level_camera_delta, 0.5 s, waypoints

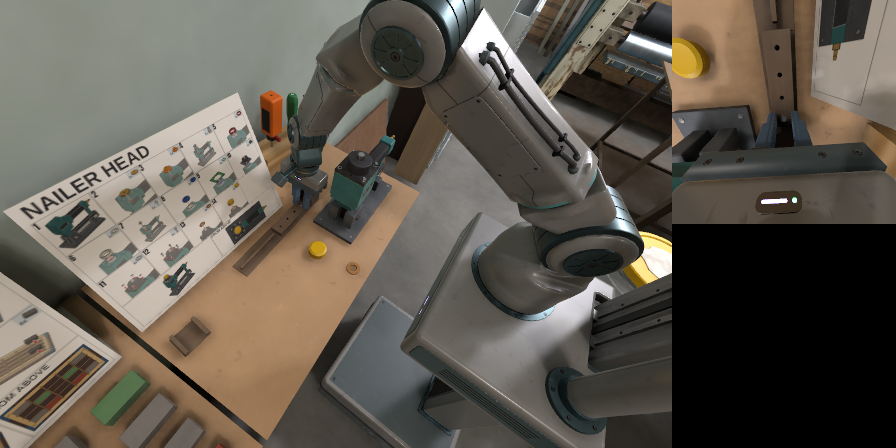R 5 620 527, 0 100 -1, -85 1 52, 21. Base. Camera 650, 13 79 59, 99 -16 0

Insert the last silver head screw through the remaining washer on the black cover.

R500496500500500500485 B500500500
